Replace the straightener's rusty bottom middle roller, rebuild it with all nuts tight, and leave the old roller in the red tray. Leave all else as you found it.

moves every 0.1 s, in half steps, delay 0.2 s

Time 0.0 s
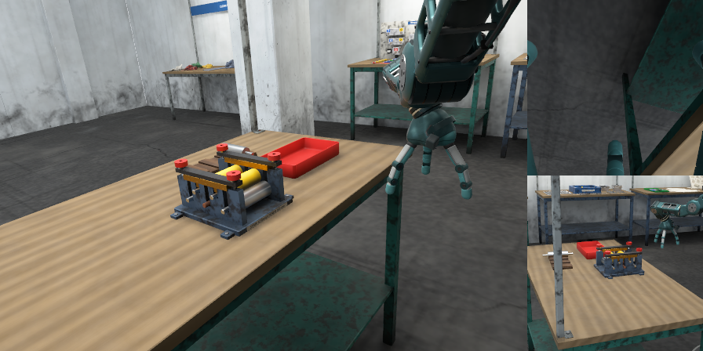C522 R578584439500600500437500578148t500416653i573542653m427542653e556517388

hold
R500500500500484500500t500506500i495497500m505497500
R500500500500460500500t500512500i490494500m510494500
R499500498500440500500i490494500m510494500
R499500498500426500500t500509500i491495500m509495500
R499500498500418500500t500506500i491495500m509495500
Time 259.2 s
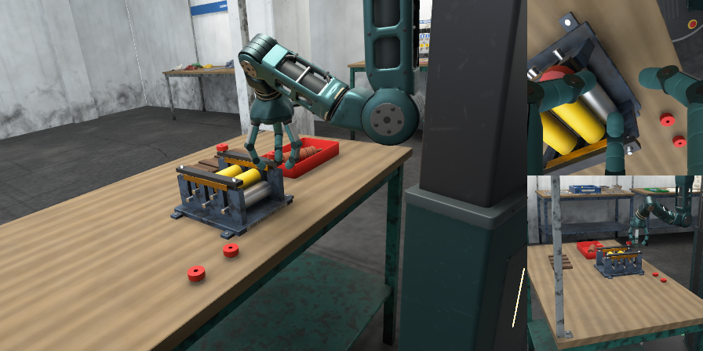C522 R496567451500600500482500402047t500473651i530517652m471517652e545535403

R491502533500492500500t500492502
R511500531500492500500t500491502
R530498523500494500500t500492502
R539500512500494500500t500492502
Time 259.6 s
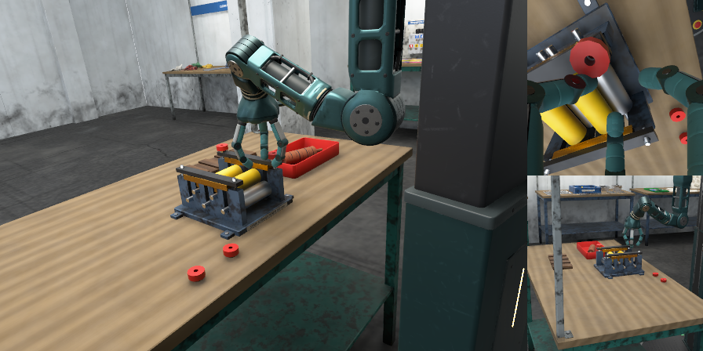C522 R490567457500600500488500401048t500471651i530517652m471517652e540536407

R549502498500496500500t500495501
R547502483500496500500
R536502471500494500500t500503500
R518500466500494500500t500506499
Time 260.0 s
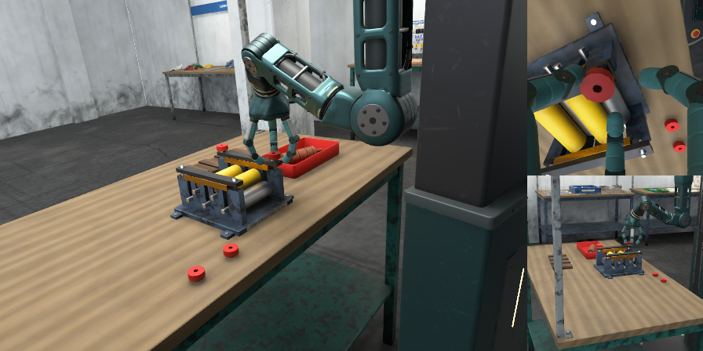C522 R497567459500600501492501400056t500459653i530517652m471517652e543535404

R495500467499494498500t500507499
R477500472499494498500t500507499
R460500483498492501500t500508499
R446500495499490503500
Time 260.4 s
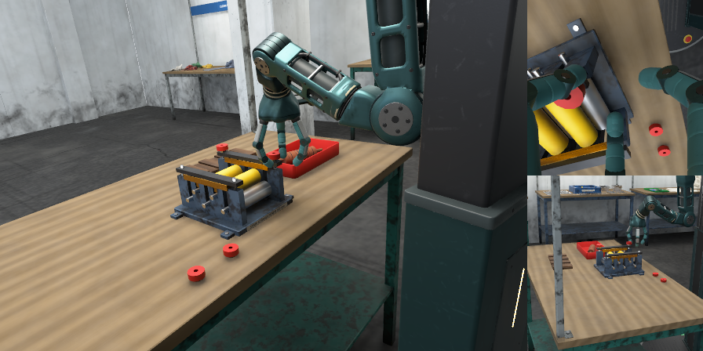C522 R501567453501600500495500400054t500461653i530517652m471517652e549535400

R443500512501490504500
R459500525501492502500t500495501
R484502534500492500500t500492501
R507502536500492500500t500491501
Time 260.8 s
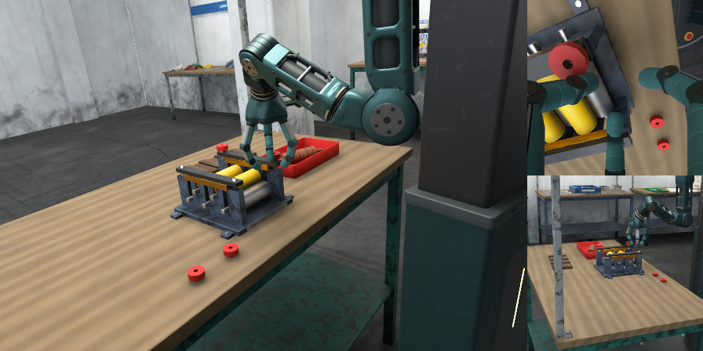C522 R493567452500600500500500400046t500474651i530517652m471517652e546535403

R526500528498494501500t500492501
R541500518500494500500t500493502
R551500504499494498500t500496501
R549500491499496498500t500501500
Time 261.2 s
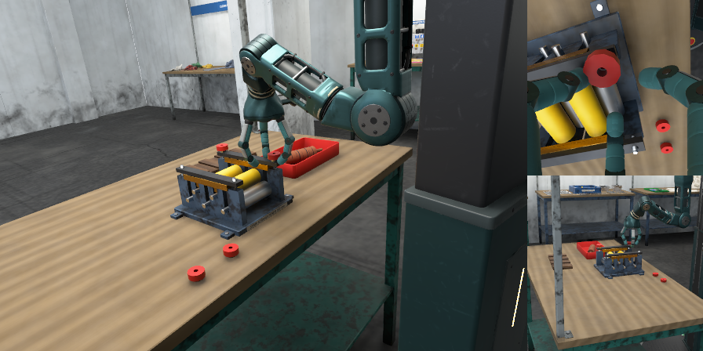C522 R493567458499600500506500400053t500463652i530517652m471517652e543535404

R536500478500496500500t500505500
R521500469500494500500t500507499
R499502467500494500500t500507499
R482502469500494500500t500508498
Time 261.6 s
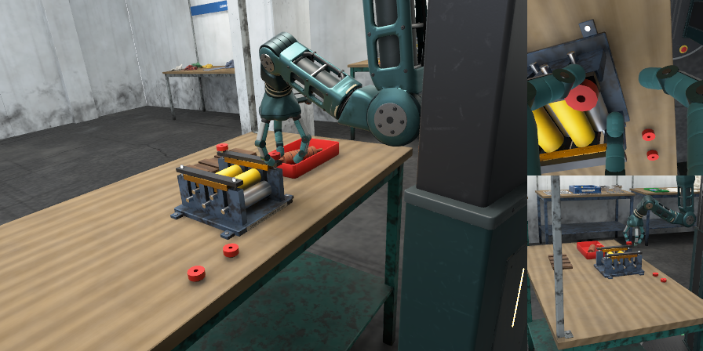C522 R502567456500600500510500401055t500460654i530517652m471517652e550534397

R464500476500492500500t500508498
R449498488499490503500t500507499
R446498505501490502500
R457500519500492500500t500496502
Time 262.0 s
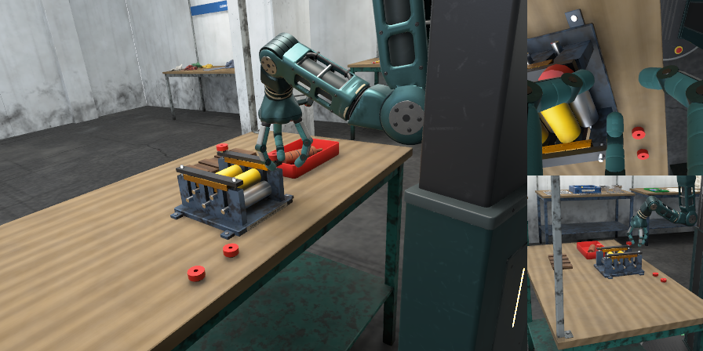C522 R500568451500600500513500401048t500471651i530517652m471517652e552534398

R479502531498492501500t500493502
R500500536498492501500t500492502
R521500532500494500500t500491502
R533500524500494500500t500492502
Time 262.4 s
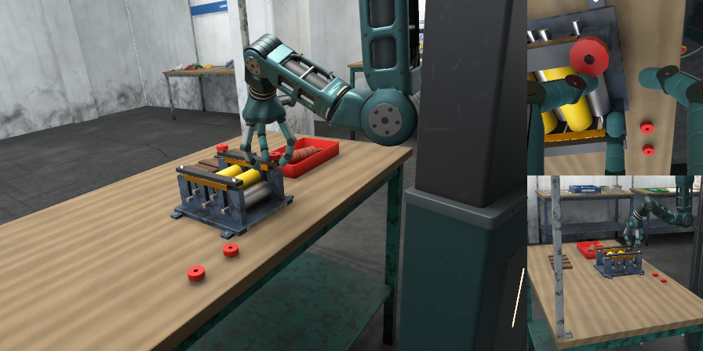C522 R493568455500600500520500402048t500471652i530517652m471517652e546535402

R532502515t500495501
R519502504
Rt500503499
Rt500504499
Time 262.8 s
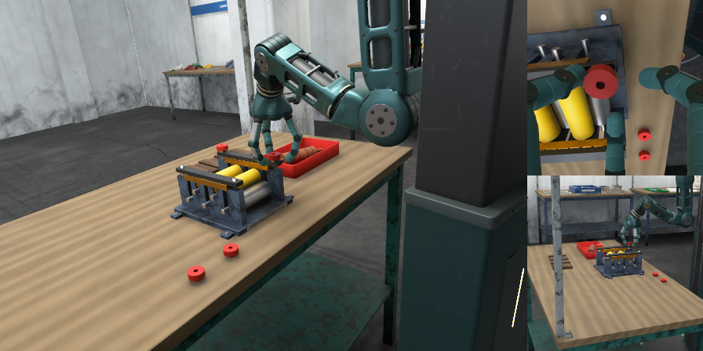C522 R497568459499600500523500403055t500460654i530517652m471517652e546535400

Rt500506499
R503502498t500507498
R518502495t500508498
R534502489t500508498
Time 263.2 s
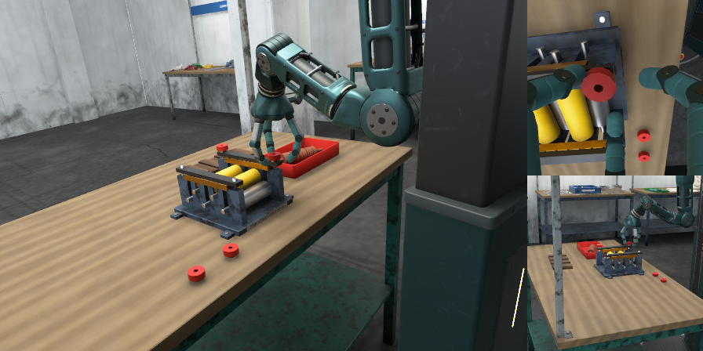C522 R497568459500600500523500403055t500461653i530517652m471517652e546535400

R537500480t500509498
R529500471t500510498
R524500482t500511498
R521500498t500510498
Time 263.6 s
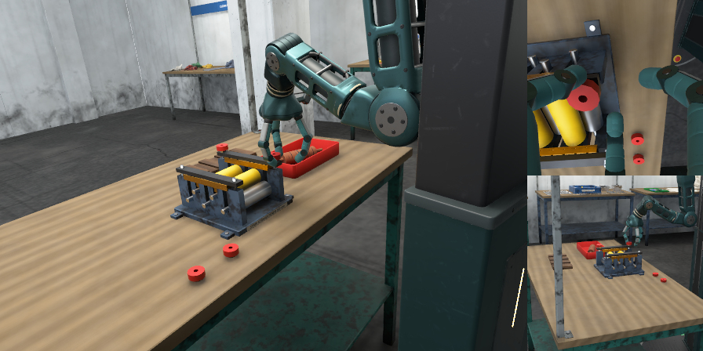C522 R503568457500600500522500402054t500462653i530517652m471517652e550534395

R502500528t500501500
R475500545t500496501
R455502540t500495501
R449502524t500496501
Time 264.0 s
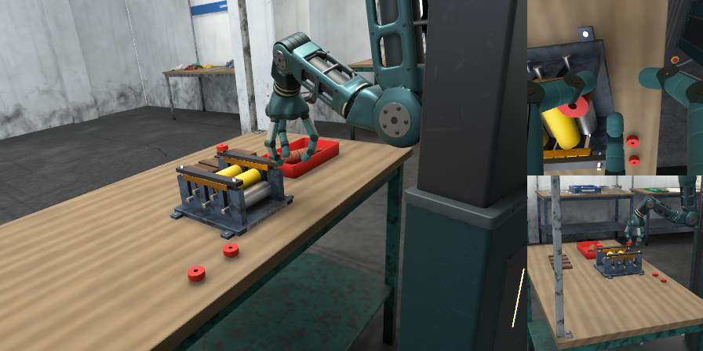C522 R504568461500600500522500403049t500470652i530517652m471517652e547535397

R465500509
R486498500
hold
hold
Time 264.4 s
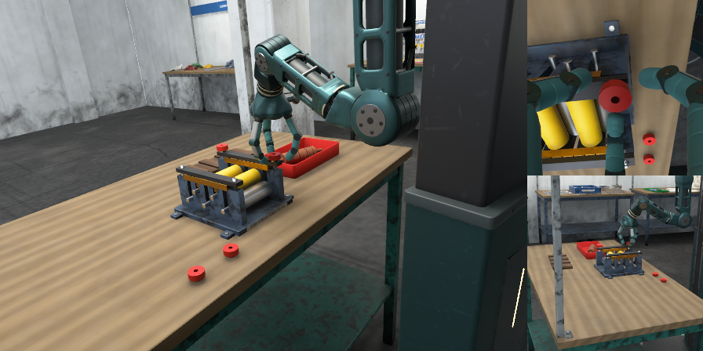C522 R496568464500600500522500403051t500466652i530517652m471517652e543535403

hold
hold
Rt500506500i495497500m504498500
Rt500511500i490494500m509495500
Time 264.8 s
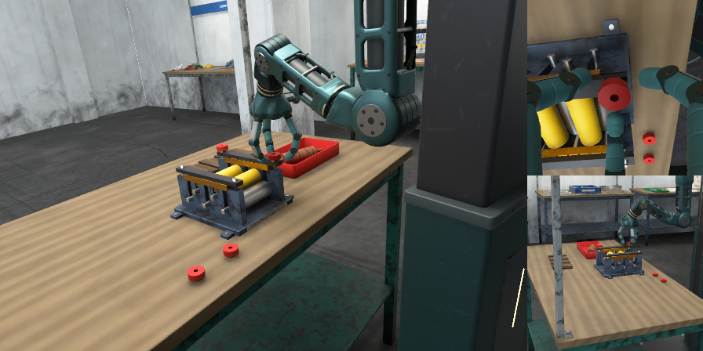C522 R496568464500600500522500403051t500466652i530517652m471517652e543535403

Rt500512500i490494500m510494500
Rt500505500i491495500m510494500
Rt500505500i495497500m504498500
Rt500501500i499500500m501500500
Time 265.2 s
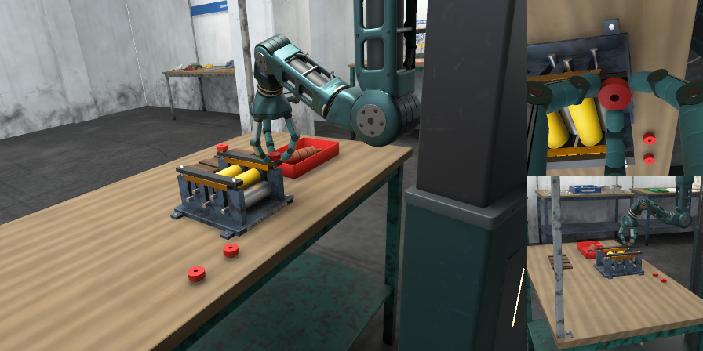C522 R496568464500600500522500403031t500477653i521512653m479512652e543535403

Rt500512495i487492493m513493493
Rt500520490i476486485m524486485
Rt500520489i476486484m525486484
R501500502t500519490i477487485m524487485
R499500503500512500500t500520490i476486485m525486485
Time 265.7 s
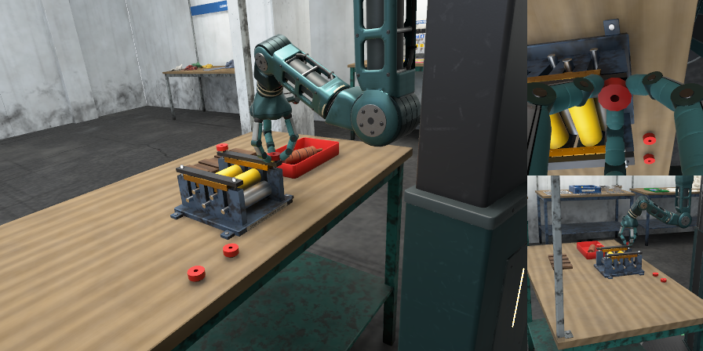C522 R496568464500600500522500403025t500479652i518510652m482511651e543535403

R499500503500532500500t500521489i474485483m526485483
R499500503500548500500t500525487i470483479m531483479
R499500503500554500500t500528484i467481475m534481475
R499500503500554500500t500530482i464480471m537479471
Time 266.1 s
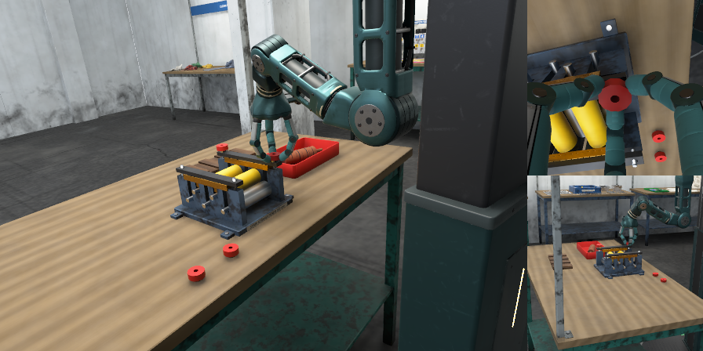C522 R496568464500600500508500400024t500480652i518510651m482511651e542536404

R501500502500554500500m536479471
R501500502502554499500t500529482m536480472
R499498503500554500500i465480472
R499498503500544500500
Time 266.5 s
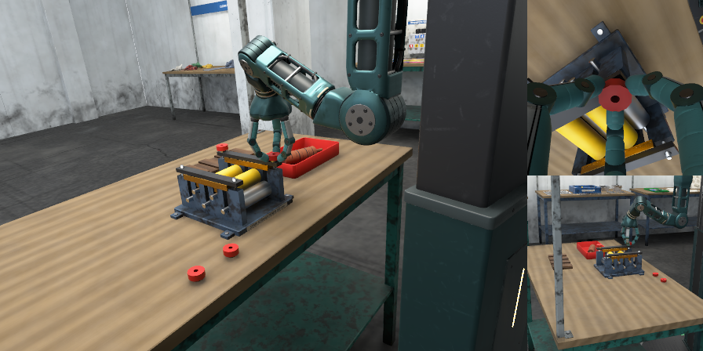C522 R496568464499600500471500404024t500480651i517510651m482510651e539536407

hold
hold
R499498503500502500500
Ri464480471m536480472
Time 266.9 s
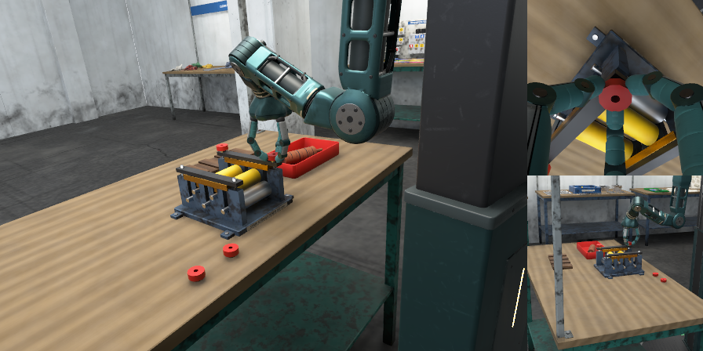C522 R496568464500600500449500414024t500480651i518510651m482510651e535536410

Rt500516493i480489489m520489489
Rt500499500i499500500m501500500
Ri501500500m499500500
R501500502t500499500i501501500m499501500
Rt500499499i501500499m499501499
R500500500t500498499i501501499m499501499
R499500498499482498500t500493500i506503500m495503500
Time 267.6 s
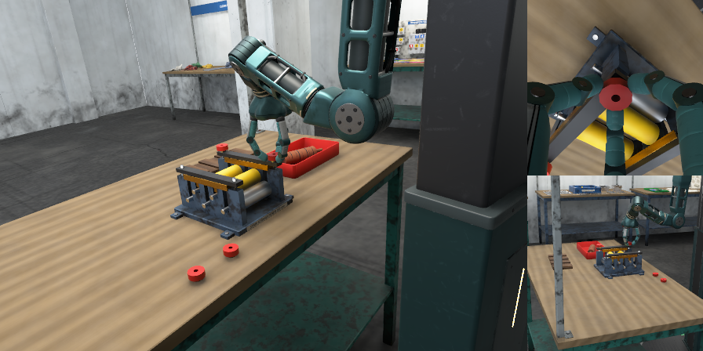C522 R496568464500600500448500414029t500478652i520512652m480512652e535536410

R499500498499448498500t500493501i507504501m494504501
R502500499500420500500i505503501m495503501
R502500499501412502500m498501501
R502500499501412502500
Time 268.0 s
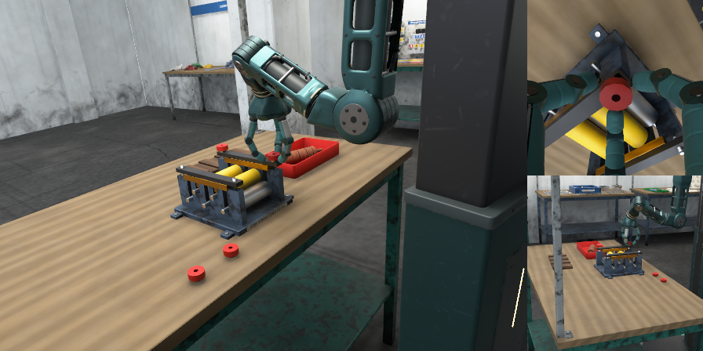C522 R496568464501600500470500405041t500472652i525515652m475514652e537536409

R502500499500412500500t500499500
R501500502500430500500
R499498503501464502500
R500500500
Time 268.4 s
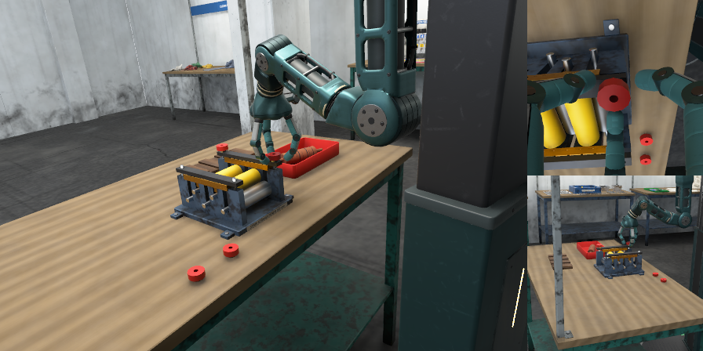C522 R496568464500600500532500405043t500470652i526515652m474515653e543535403

hold
hold
hold
hold
hold
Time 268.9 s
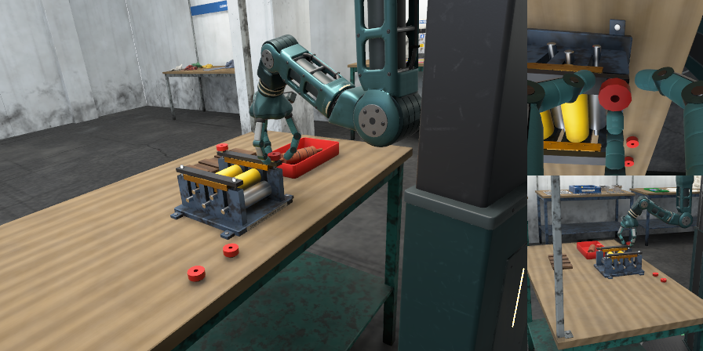C522 R496568464499600500540500408044t500470652i526515652m474515653e544535401

R502500499
hold
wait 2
Rt500505500i495497500m505497500
Rt500510500i490494500m509495500
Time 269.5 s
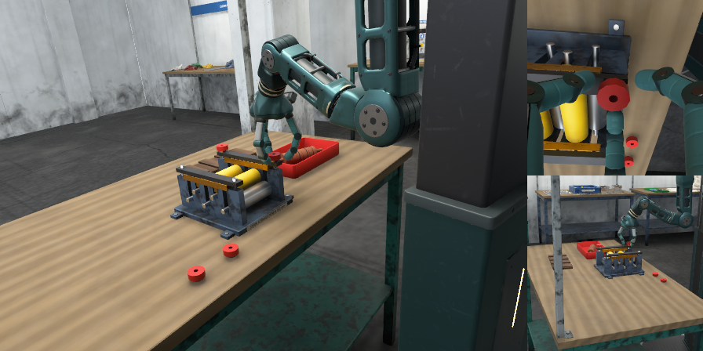C522 R497568464499600500540500408044t500470652i526515652m474515653e544535401

Rt500504499i494497498m506497498
Rt500514495i481489491m519489491
Rt500499500i498499500m501500500
Rt500509497i490494496m512493495
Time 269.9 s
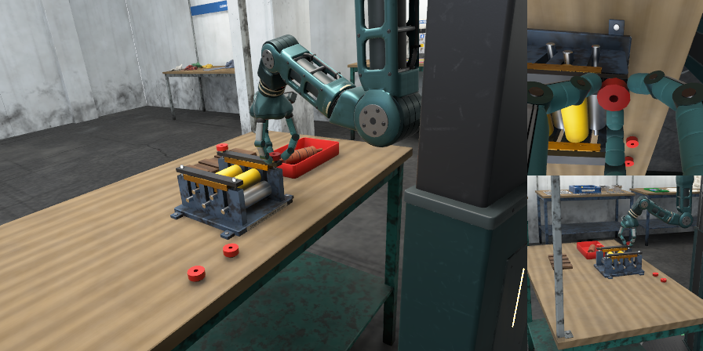C522 R497568464500600500540500408028t500477651i518510651m480511652e544535401

R500498500t500520491i477487486m525485485
Rt500523488i473484482m529483481
Rt500524488i472484481m530483480
R498498501t500526485i469482477m532481476
R498498501500514500500t500529483i466480473m535479472
R498498501500540500500t500530482i465480471m537479470
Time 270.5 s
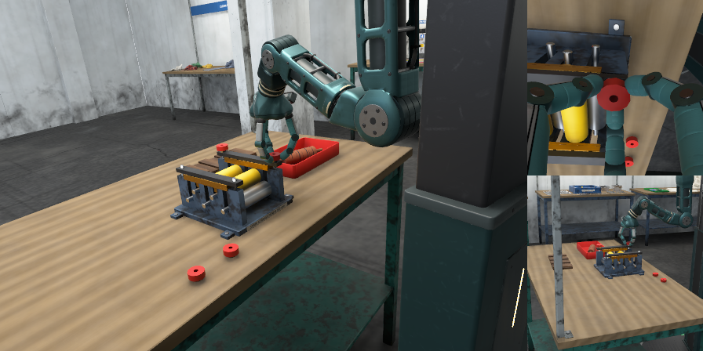C522 R497568464500600500540500408024t500478651i517510651m482511652e544535401

R498498501500560500500
R498498501500566500500
R498498501500568500500
R498498501500570500500
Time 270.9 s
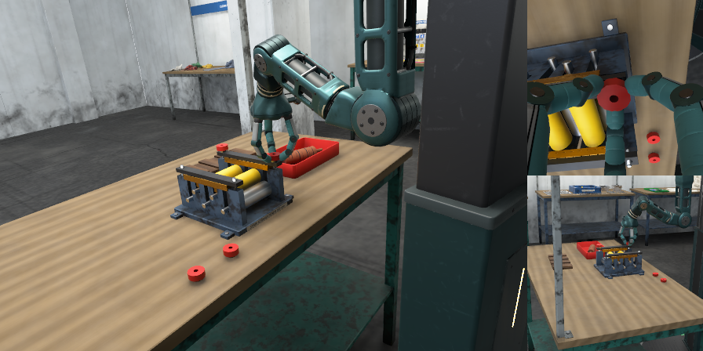C522 R496568464500600500506500400024t500479651i517510651m482510652e542536404

R498498501500570500500
R497498502500570500500
R498498504502556499500
R498498504501530497500
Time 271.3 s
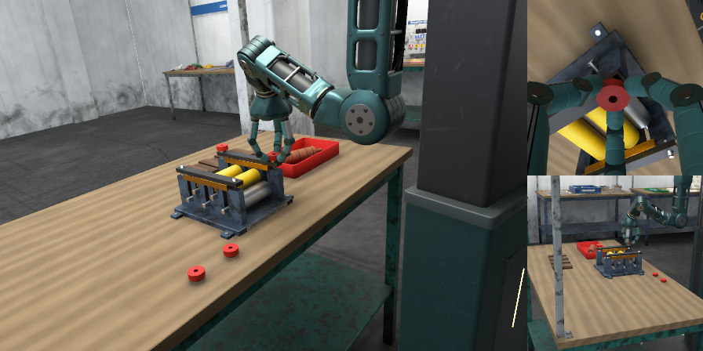C522 R497568463499600500466500406024t500478651i516509651m482511652e539536407

R501498504499512498500
R501498504
hold
R500500500500500500500
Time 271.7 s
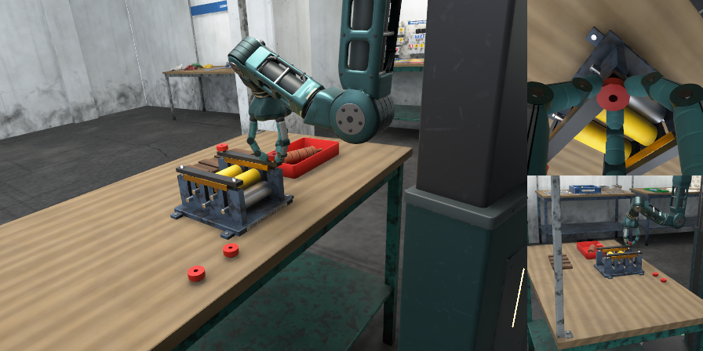C522 R496568463500600500449500414024t500478651i516509651m482510652e535536410

hold
R500500500500500500500
hold
Rt500519491i477487486m524486485
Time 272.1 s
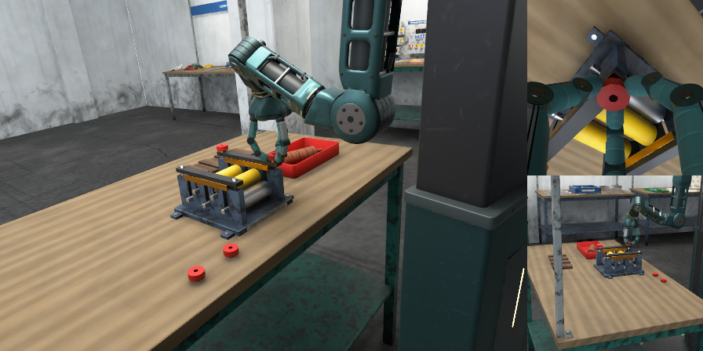C522 R496568463500600500450500413024t500478651i516509651m482510651e535536410

R499498503500504500500t500503498i496497498m505497498
Rt500499500i501500500m499500500
R499498503500504500500t500499500m499501500
Rt500498500i500500499m499501500
R501500502t500498500i501500500m499501500
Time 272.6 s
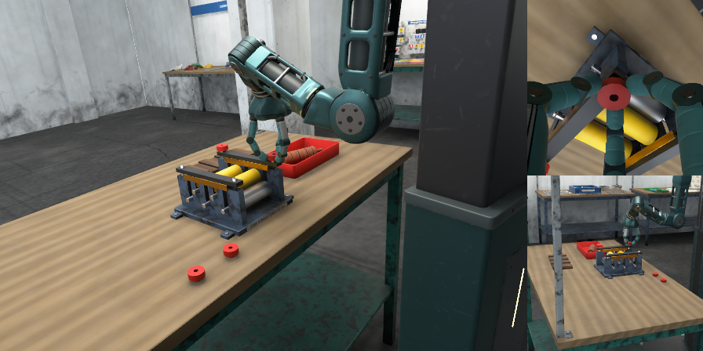C522 R496568463500600500449500414028t500477651i519511651m480511652e535536410

R501500502500488500500t500494500i505503500m494503500
R500500500500454500500t500495501i507504501
R502500499500426500500i508504501
R502500499500414500500i504502501
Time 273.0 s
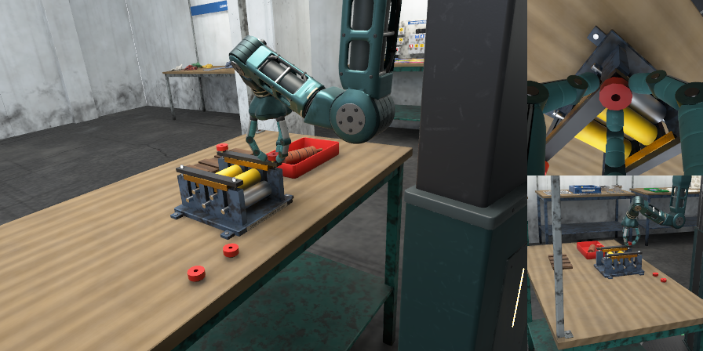C522 R496568464500600500454500411035t500473652i522512652m477513652e535536410

R502500499500412500500t500499500
R502500499500412500500
R500500500501424502500
R498500501501456502500
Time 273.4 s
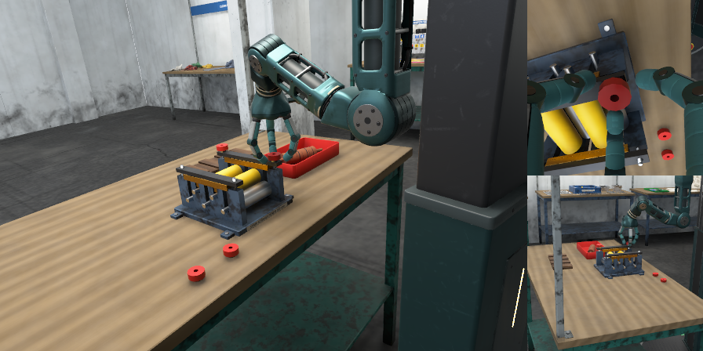C522 R496568464500600500522500402044t500470652i527516653m474515652e543535403

hold
hold
hold
Rt500504500i496498500m503498500
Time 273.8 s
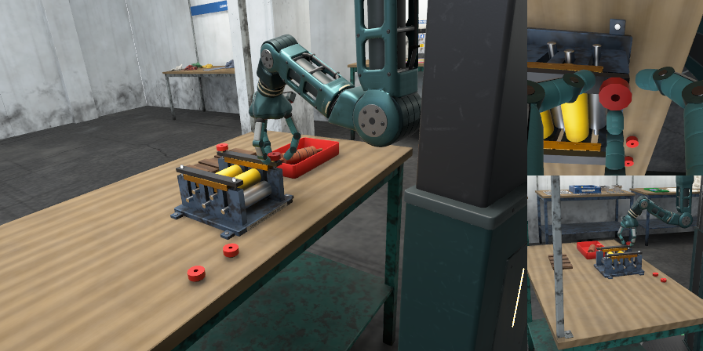C522 R496568464500600500540500408044t500470652i527515653m474515652e544535401

Rt500509500i491495500m508495500
Rt500502500i496498499m503498499
Rt500512496i484491493m516491493
Rt500502500i497498500m502499500
Rt500503501i502501501m497501501
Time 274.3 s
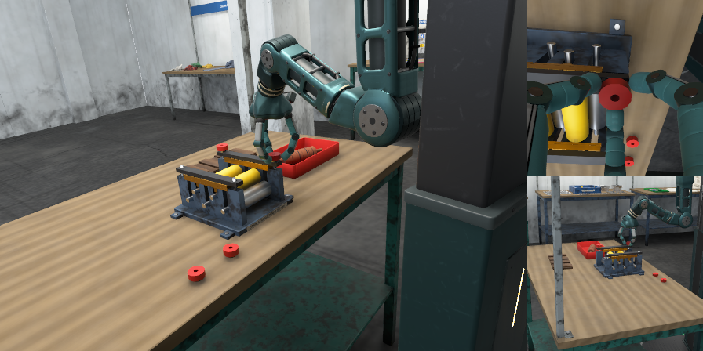C522 R496568464500600500540500408032t500475652i521512652m479512652e544535401

Rt500508497i488493495m511494495
Rt500521489i473484482m527484483
Rt500530481i463479469m537479471
Rt500528482i464479470m535480472
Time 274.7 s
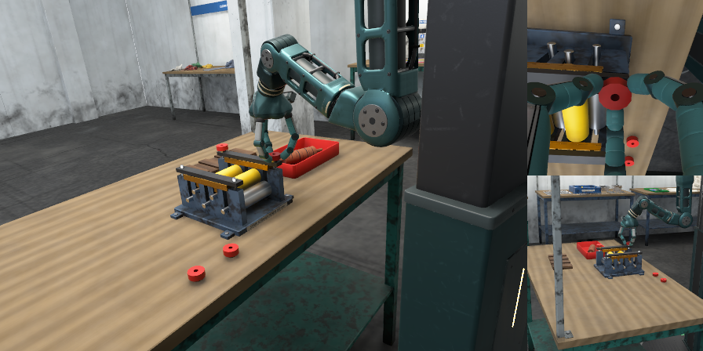C522 R496568464500600500540500408026t500479652i518511652m481511651e544535401

Ri465480471m534480473
R502498499i465480472
R502500499500510500500
R502500499500534500500
R502498499500556500500
R502500499500566500500
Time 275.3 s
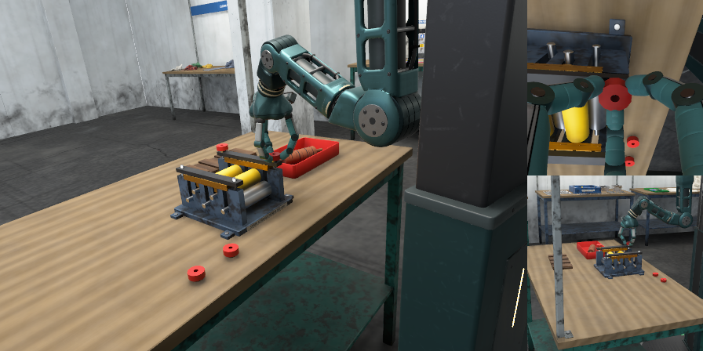C522 R496568464500600500535500406024t500480651i517510651m482510650e544535402

R502500499500562500500
R502498499499548498500
R502498499499534498500
R500500500500492500500
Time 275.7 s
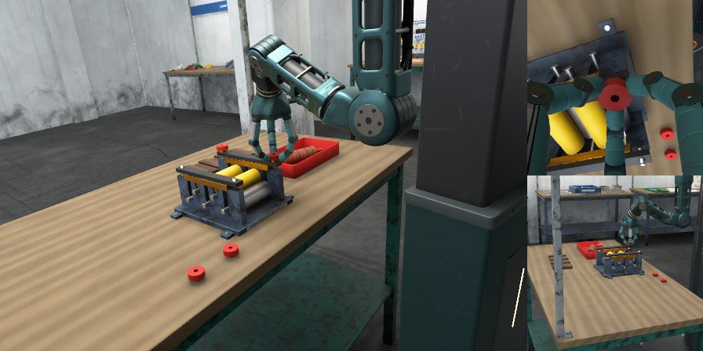C522 R496568464499600500499500400024t500480651i517510651m482510651e542536404

R502500499501482502500
hold
hold
hold
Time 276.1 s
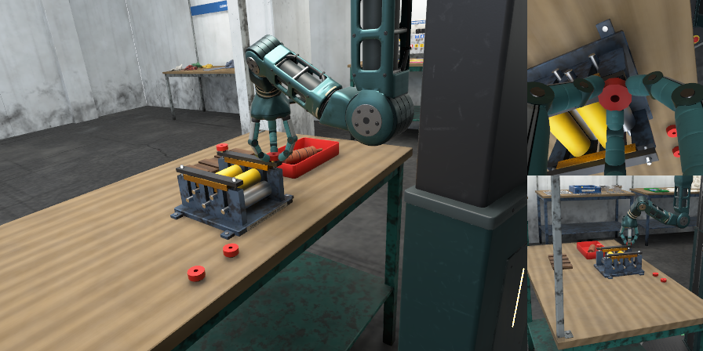C522 R496568464499600500498500400024t500480650i517510651m482510650e541536405

Rt500519490i475486484m524487485
Rt500505498i493496497m506497497
Rt500499500i501500500m499500500
R500500500t500499500
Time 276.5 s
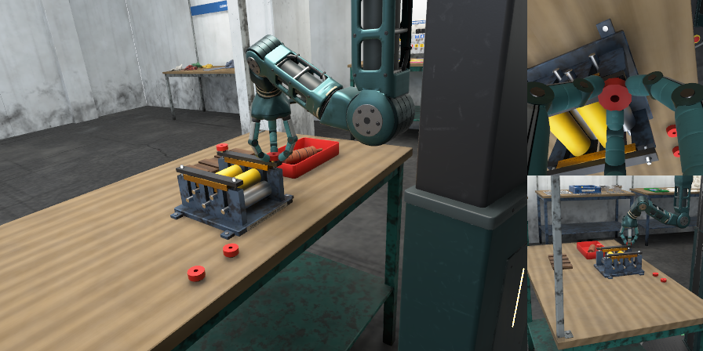C522 R496568464499600500497500400025t500479651i518510651m482511651e541536405

R500498500t500499500i501501500m499501500
R500492500t500498500i502501500m499501500
R500472500500498500500t500493500i507504500m494503500
R497452502500496500500t500491501i508504501m493504501
R479438519500488500500t500493501
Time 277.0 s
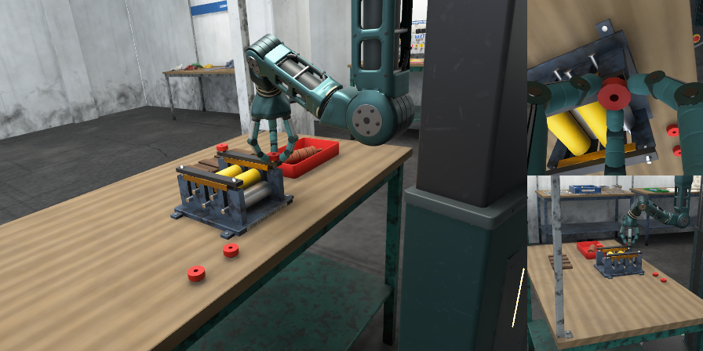C522 R496567463499600500496500400031t500476651i520512651m479512651e541536405

R456438539500480500500t500497501
R432456557499474498500
R420480568499472498500
R415494574500470500500
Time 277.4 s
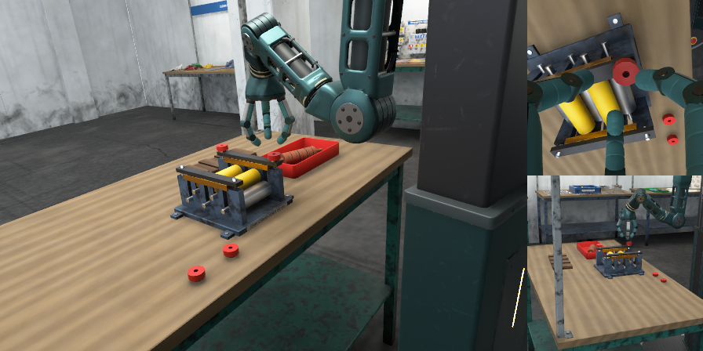C522 R492556467499600500504500400046t500468652i527515652m473516652e533535412

R415496574500470500500
R416496573501470502500
R421502569501470502500
R441534552501472502500i501501500
